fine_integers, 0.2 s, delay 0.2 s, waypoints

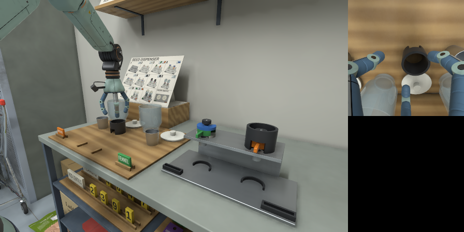R 506 215 117, 0 -1 -100, 55 83 -1, 84, tips 0 -50 147, 43 25 147, -43 25 147. Base. Camera 15 -434 311, 80 54 -26, 56 -83 0
50618,21542,11725,-9030,-30077,210,8353,0,-4953,14674,4310,2526,14704,-4322,2474,14657,0,0,0

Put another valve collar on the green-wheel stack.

52498,23471,10825,-8725,-30180,73,8385,0,-4971,14674,4344,2535,14706,-4282,2496,14638,35,-41,0
